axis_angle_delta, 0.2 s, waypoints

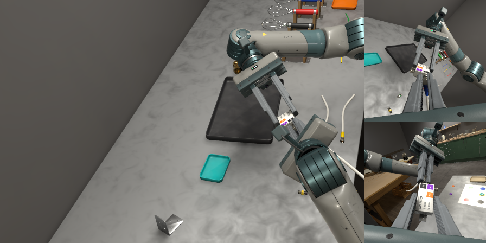R 590 212 254, -69 67 -28, 72 56 -42, 39. L 547 265 274, 43 -82 -38, -40 -55 73, 11. Camera 306 1067 1011, 43 -64 -64, -88 -45 -15

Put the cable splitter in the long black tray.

right position: -0.1 0.0 -0.1; rotation: -0.67 -0.49 0.56 0.4; gripper: 2.9
left position: 0.1 0.0 0.1; rotation: 0.42 -0.82 -0.38 36.9; gripper: 0.0
